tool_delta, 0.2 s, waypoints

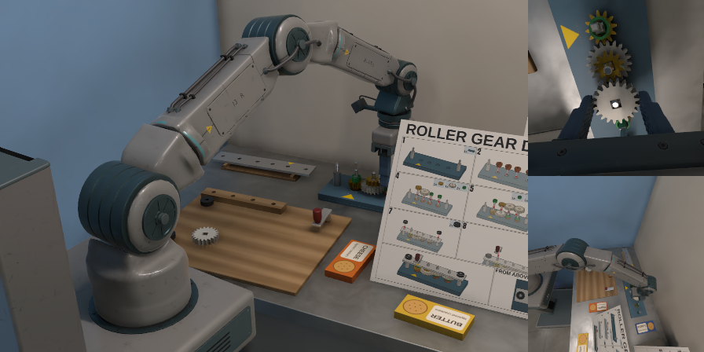R 243 698 1388, 0 100 0, 58 0 82, 53. Base. Camera 765, -2 44 90, 100 5 0

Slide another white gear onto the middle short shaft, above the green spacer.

R500500502500500499489 B500500500
